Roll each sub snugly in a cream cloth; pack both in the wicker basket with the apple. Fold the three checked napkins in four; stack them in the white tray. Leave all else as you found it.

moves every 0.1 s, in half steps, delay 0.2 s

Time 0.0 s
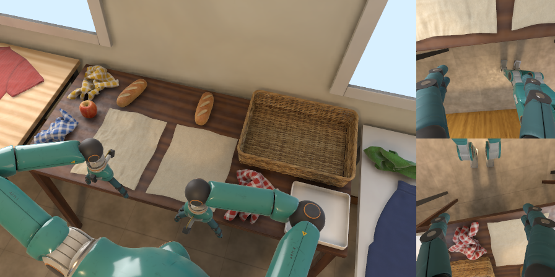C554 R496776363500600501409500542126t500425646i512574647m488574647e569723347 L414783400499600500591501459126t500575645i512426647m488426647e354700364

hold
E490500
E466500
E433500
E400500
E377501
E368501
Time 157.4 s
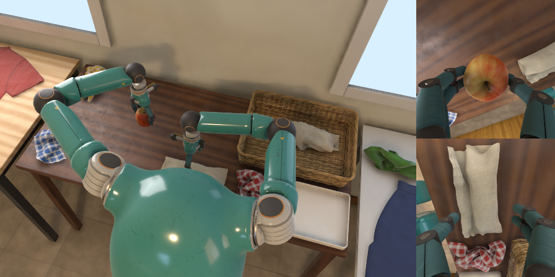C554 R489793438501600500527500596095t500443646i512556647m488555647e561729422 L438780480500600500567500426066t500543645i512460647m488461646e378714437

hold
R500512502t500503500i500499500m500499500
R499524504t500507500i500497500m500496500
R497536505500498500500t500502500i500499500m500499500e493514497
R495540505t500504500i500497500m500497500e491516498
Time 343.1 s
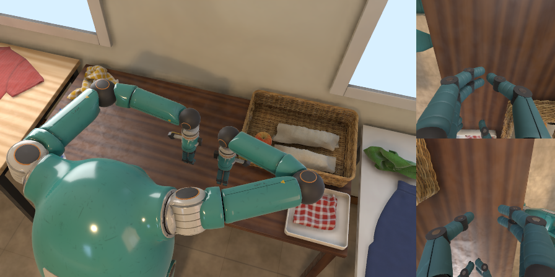C554 R518790420500600500472500404042t500470645i512530646m488529646e570716366 L485790438500600500528500596003t500510645i512491647m488491646e415721454

B501536500
B501535500
B500534499
B500532499
B500531500
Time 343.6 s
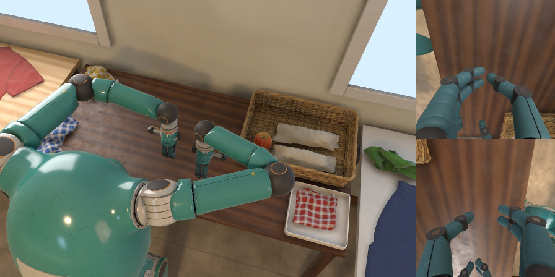C554 R499790426500600500472500404042t500470645i512530646m488529646e551716372 L466790444500600500528500596003t500510645i512491647m488491646e396721460

B500530500
B500528500
B500526500
B500524500
B501522500
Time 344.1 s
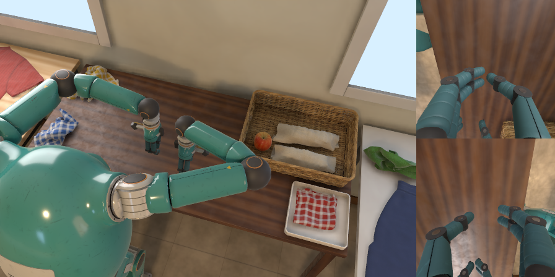C554 R483790430500600500472500404042t500470645i512530646m488529646e535716376 L451790448500600500528500596003t500510645i512491647m488491646e381721465

B501520500
B500519500
B500517500
B500515500
B500512499
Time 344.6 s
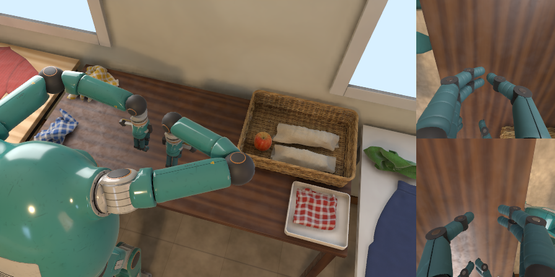C554 R474790433500600500472500404042t500470645i512530646m488529646e524716380 L441790451500600500528500596003t500510645i512491647m488491646e370721468

B500510499
B500508500
B500506500
hold
hold
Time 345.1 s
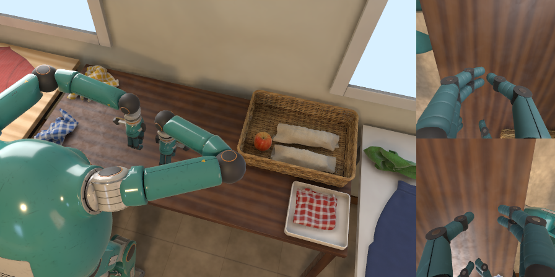C554 R468790435500600500472500404042t500470645i512530646m488529646e518716381 L435790453500600500528500596003t500510645i512491647m488491646e364721470

hold
E503500
E518498
E545494
E578489
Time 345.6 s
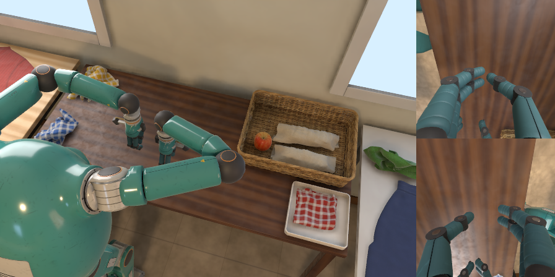C554 R467790435500600500472500404042t500470645i512530646m488529646e517716381 L435790453500600500528500596003t500510645i512491647m488491646e363721470

E609484
E633481
E646479
E649479
E639480
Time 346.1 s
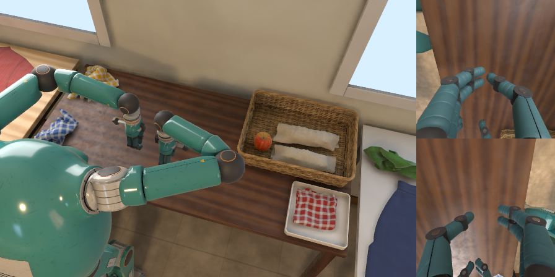C554 R467790435500600500472500404042t500470645i512530646m488529646e517716381 L435790453500600500528500596003t500510645i512491647m488491646e363721470

E619483
E589487
E553492
hold
hold
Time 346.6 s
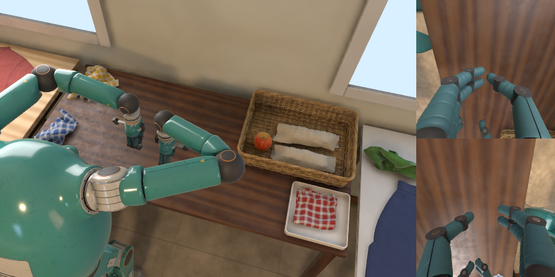C554 R467790435500600500472500404042t500470645i512530646m488529646e517716381 L435790453500600500528500596003t500510645i512491647m488491646e363721470

hold
hold
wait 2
R480498508500496500500t500504500i500496500m500496500 L478498508t500505500i500495500m500495500
R458494518500490500500t500505500 L456494517t500513500i500487500m500487500
R434492528500484500500i500496500m500496500 L429492529t500514500i500486500m500486500
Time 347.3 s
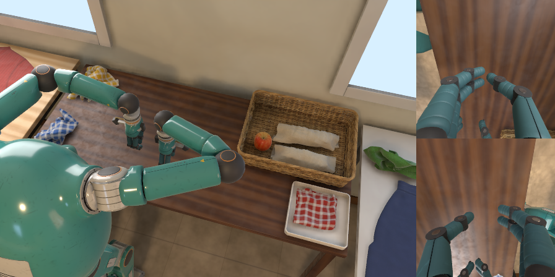C554 R467790435500600500472500404042t500470645i512530646m488529646e517716381 L435790453500600500528500596003t500510645i512491647m488491646e363721470

R416492535500482500500t500503500i500496500m500496500 L412490536500502500500
R406494536500480500500t500504499 L403488537
R404494533502480501500t500501500 L403490537
R405496532502480501500t500504499i500498500m500497500 L403494537499502502500
R404498529500480500500t500499500i500499500m500500501 L405496538
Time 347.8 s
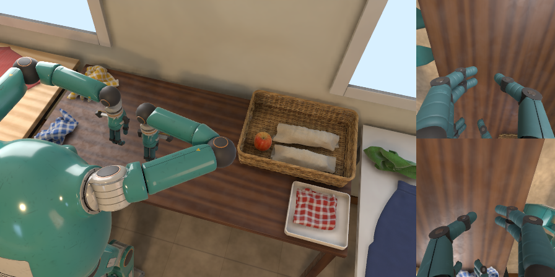C554 R452788441500600500484500401032t500476645i512525646m488524646e510723400 L418788459501600500529499596030t500524645i512477647m488478646e344718478

R402500528500480500500 L405496538499504502500
R403500526500482500500m500501500e425510578 L404498540
R403502525500482500500t500499501e421508573 L407500539500504500500
R402504522502482501500e417510565 L407500539500506500500
R401508520502484501500 L407502539499506502500
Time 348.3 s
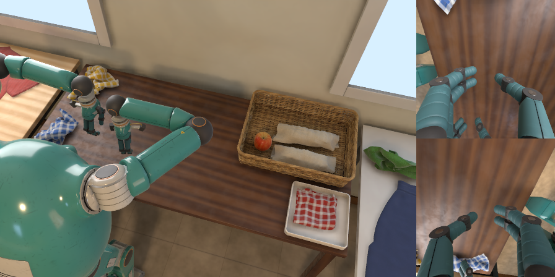C554 R423788450500600500504500400029t500477645i512523646m488523647e493728424 L390786471500600500531500595032t500525645i512476647m488476646e317716480

R399508519502484501500 L409498539500504500500
R399512517500484500500 L407500539500504500500
R398512514500482500500 L407500539500506500500
R399514513501482503500 L409500539e429480461
R397516512501484503500 L409500539499504502500
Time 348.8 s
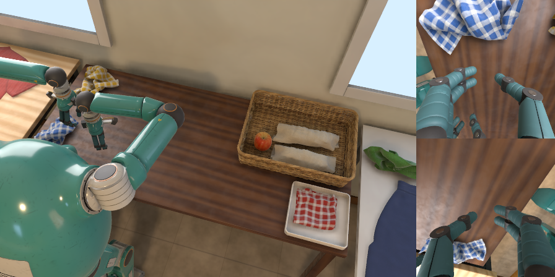C554 R396790455501600500519500402030t500476646i512523646m488523646e469731439 L365786481500600500536499593032t500525645i512476647m488476646e292713473

R398518510500484500500 L409500539499506502500
R396520508500484500500 L409502539500506500500
R394522507502484501500 L409500539500504500500
R397522506502484501500 L413500539500504500500
R415518501502486501500 L430500532500504500500
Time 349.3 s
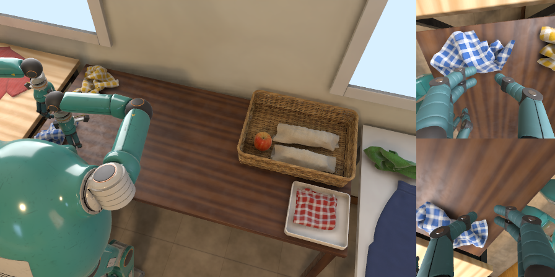C554 R368794458501600499535499406030t500476646i512523646m488523646e441734445 L340786491500600500540500591032t500525645i512476647m488476646e274709462

R439514499501490503500 L450500523
R470508501 L475500513502502501500
R491502501
hold
hold
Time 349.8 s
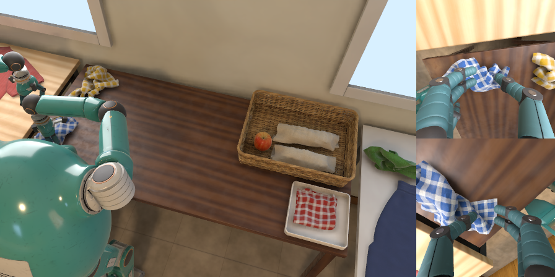C554 R349799459500600500544500410030t500476646i512523646m488523646e422735443 L323786498500600500543500590032t500525645i512476647m488476646e266707455

Rt500502500i500498501m500498500 L499500497500506500500t500497500i500503500m500503500
Rt500504499i500498500 L497500495500514500500t500495499i500504499m500504499
R501500498t500501500 L499502491500522500500t500498500i500503500m500502500
R499500497i500499500 L499504489500530500500t500495499i500505499m500504499
R499502497t500499500 L499506489500532500500t500501500i500499500m500499500
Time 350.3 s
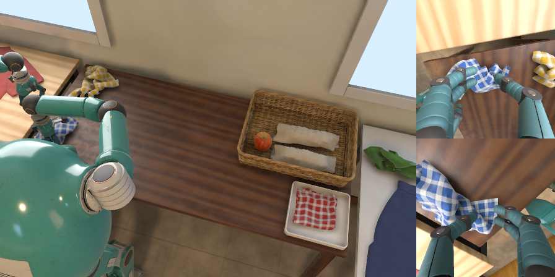C554 R349799459500600500544500410027t500478646i512522647m488522646e422735443 L323786498500600500547500588028t500523645i512478647m488478646e266707455

R499502496 L499506491500532500500t500501501i500499501m500500501e499494497
R499502496 L501508490500532500500i500498501m500499501
R499502497 L502510488500534500500
R499504497 L500514487500534500500
R499504497 L500514487500532500500
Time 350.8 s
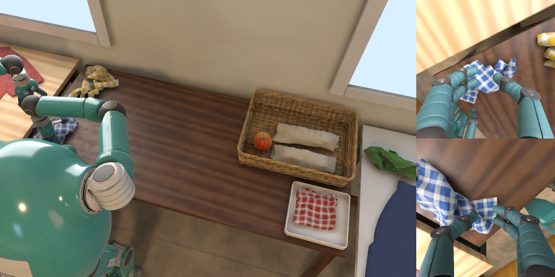C554 R348799458500600500544500410026t500478645i512521647m488521646e422735443 L323787495500600500571500571026t500522645i512479647m488479647e265707454

R499506496 L502516488500532500500
L502518488500532500500
R501506498 L502518488500532500500
R499506497 L503518486500532500500
R499508497 L503520486500532500500
